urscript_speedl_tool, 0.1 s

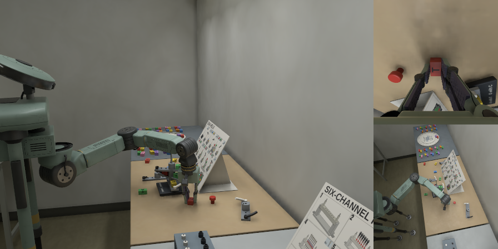R 5 602 1349, 5 98 20, -97 0 24, 23. Base. Camera 1478, 0 20 98, 100 2 0

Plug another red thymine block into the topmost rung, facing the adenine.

speedl(in_tool([-0.009, 0.000, -0.044, 0.00, 0.00, 0.00]), a=5)
rq_move(254)
set_base([0.000, 0.000, 0.00])
